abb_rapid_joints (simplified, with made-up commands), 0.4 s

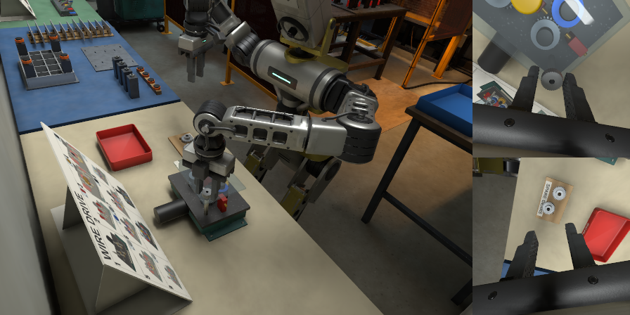R joints 151 40 -119 115 -44 87 129, 323 -151 1094, 0 0 -100, 92 39 0, 36. L joints 105 31 -101 86 103 -88 -105, 494 142 950, 0 0 -100, -38 93 0, 32. Torso joints 347. Base. Camera 857 584 1517, -56 -55 -62, -75 65 10
T_ROB_R: MoveAbsJ [151.1,39.5,-119.3,115.2,-43.9,86.5,129.2], v10, fine, tool0;
T_ROB_R: g_MoveTo 36.1;
T_ROB_L: MoveAbsJ [105.3,31.4,-101.4,86.0,103.2,-87.8,-104.6], v10, fine, tool0;
T_ROB_L: g_MoveTo 31.6;
Set_torso [346.5];
Set_base [0.0,0.0,0.0];

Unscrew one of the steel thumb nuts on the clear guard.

T_ROB_R: MoveAbsJ [151.1,39.4,-119.2,114.9,-43.8,86.8,129.1], v10, fine, tool0;
T_ROB_L: MoveAbsJ [106.0,31.1,-102.5,85.5,104.1,-87.4,-86.9], v20, fine, tool0;
T_ROB_L: g_MoveTo 19.6;
Set_torso [344.8];
